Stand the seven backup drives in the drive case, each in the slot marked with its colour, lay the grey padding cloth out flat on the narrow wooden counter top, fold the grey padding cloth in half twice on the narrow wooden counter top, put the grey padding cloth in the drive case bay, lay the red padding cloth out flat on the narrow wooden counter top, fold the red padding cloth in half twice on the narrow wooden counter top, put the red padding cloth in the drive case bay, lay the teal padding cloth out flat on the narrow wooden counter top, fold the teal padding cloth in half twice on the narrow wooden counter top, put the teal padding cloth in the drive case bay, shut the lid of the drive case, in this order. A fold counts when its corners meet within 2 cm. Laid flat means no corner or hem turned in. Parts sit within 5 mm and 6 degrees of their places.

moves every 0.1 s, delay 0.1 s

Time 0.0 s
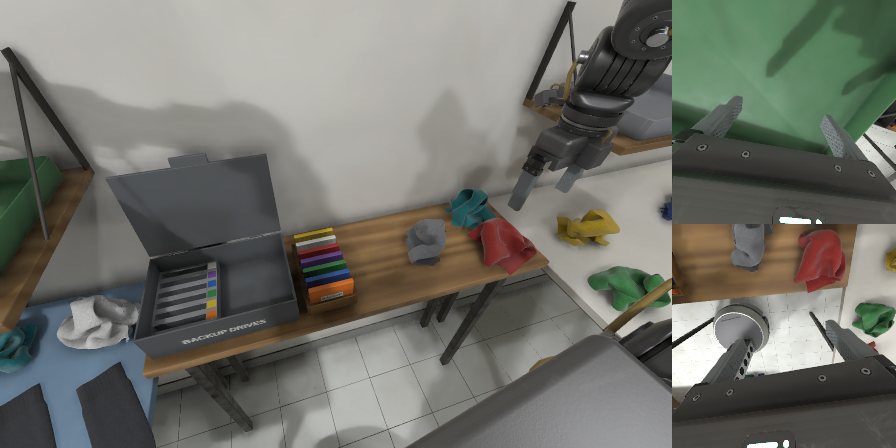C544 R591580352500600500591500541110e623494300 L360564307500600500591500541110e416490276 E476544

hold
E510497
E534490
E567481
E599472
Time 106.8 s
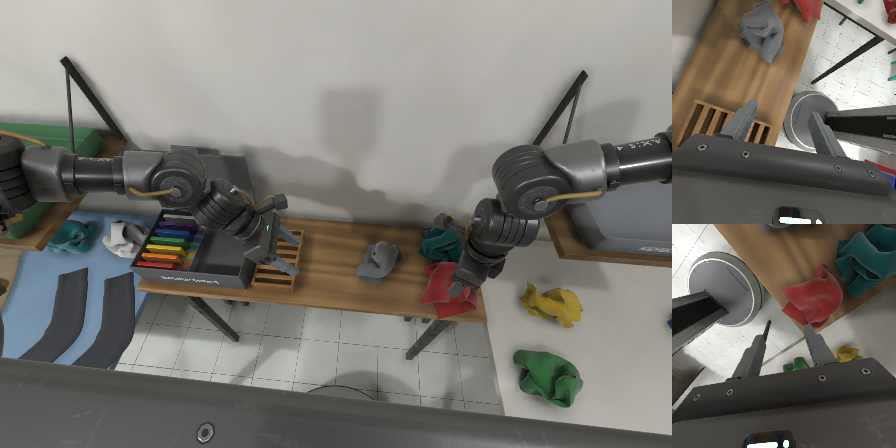C554 R566647319500600499553501585054e618544311 L478648333557582494505490401071e384567320 E506554

R483522536501505500500e475517513
R487522535501503500503e478517511
R491520535e480516509
R493519535e480514508
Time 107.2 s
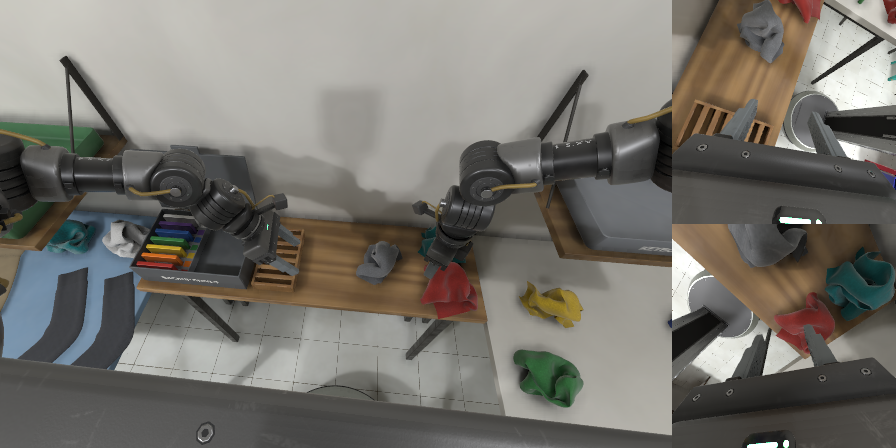C554 R560656334500600500558500581054e607550317 L478647333557582494505490401071e384566321 E506554

R493518535e478512508
R493519534500500500503e475513508
R493518533
R494516531501500500500
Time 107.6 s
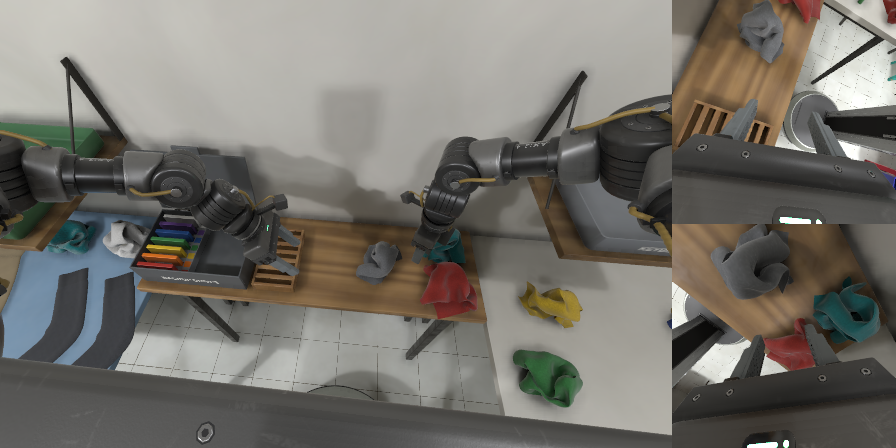C554 R557664348500600499558501581057e598557320 L478648333557582494505490401071e384567320 E506554

R496513523
R497509516
R499504508
hold
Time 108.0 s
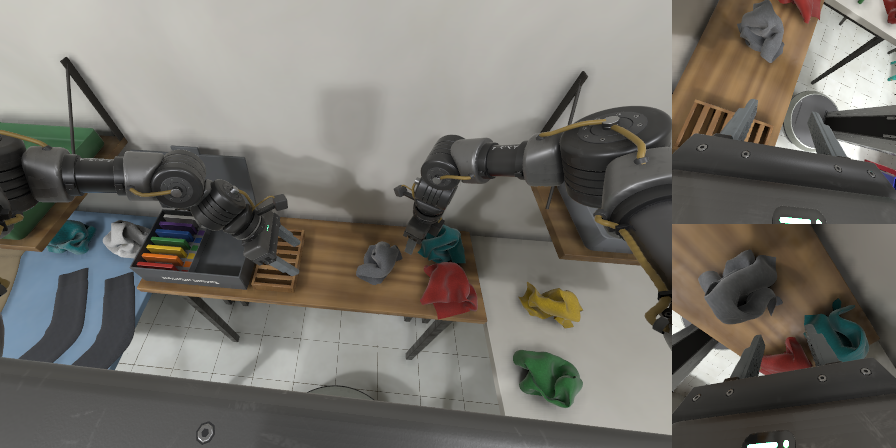C554 R555669357500600500558500581057e590562322 L478648333557582494505490401071e384567320 E506554

hold
hold
R500500500
R499502500500499500500
R498504500500496500500
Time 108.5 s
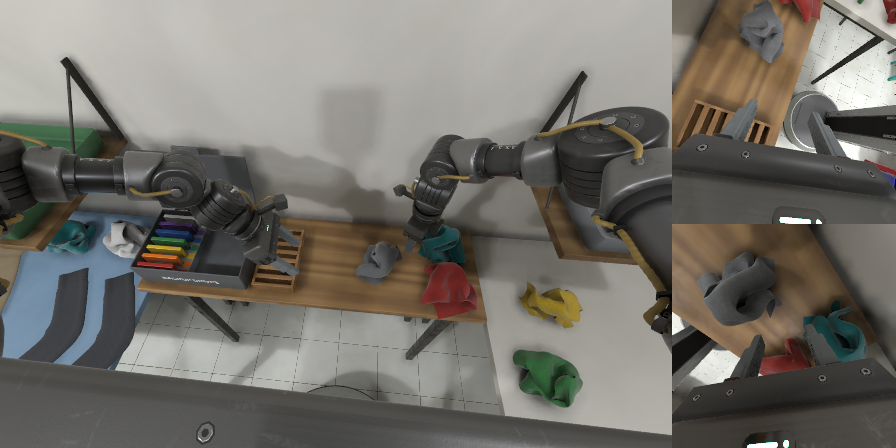C554 R555669357500600500558500581057e589562322 L478648333557582494505490401071e384567320 E506554

R497509500500492500500
R495514501500488500500
R493517501500485500500
R491519501500483500500
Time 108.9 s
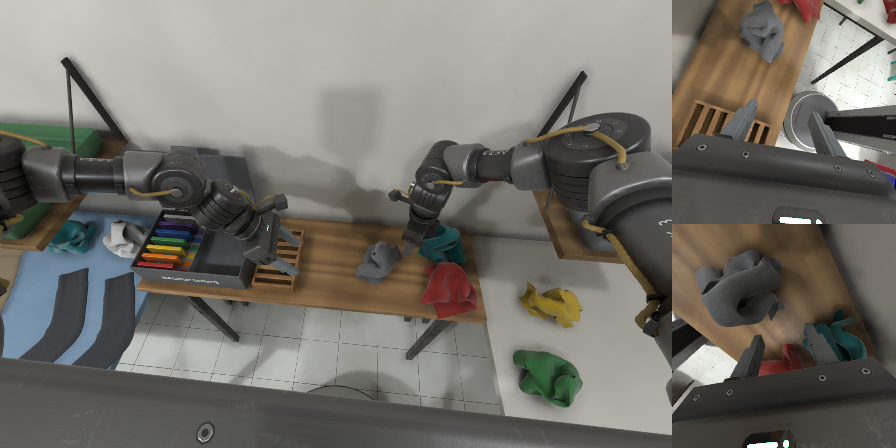C554 R553674358500600500547500588057e587565323 L478648333557582494505490401071e384567321 E506554

R492520502500485500500
R493520501500488500500e489519497
R495520500500492500500e491519496
R497521500e490518496
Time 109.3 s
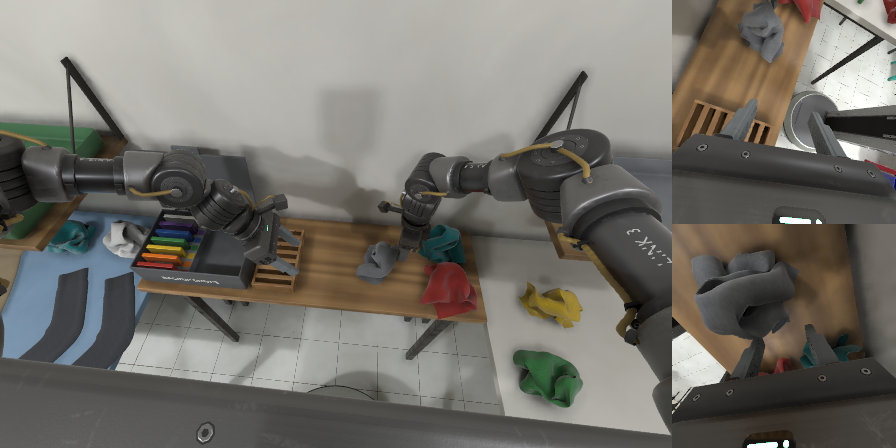C554 R550681358500600500529500596057e581570322 L478648333557582494505490401071e384567320 E506554

R499520501501499500500
R498518500
R499514500
R499511500e496514496
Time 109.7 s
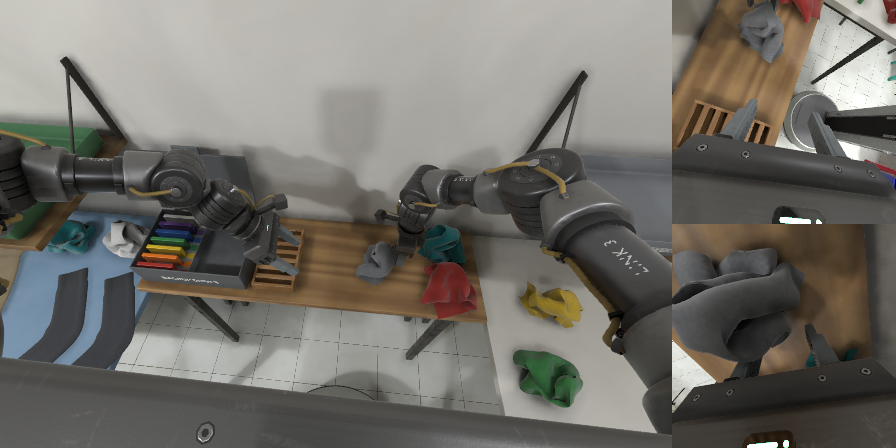C554 R549689358500600500527500596057e577577321 L478648333557582494505490401071e384567320 E506554

R500508500
R500506499
hold
hold
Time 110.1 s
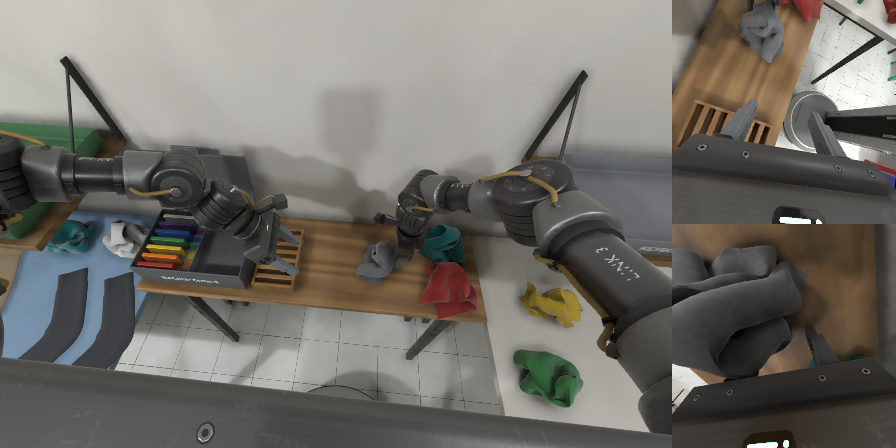C554 R549692358500600500527500596057e575582320 L478648333557582494505490401071e384567320 E506554

R500500500
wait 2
R499501500
hold
R498501500
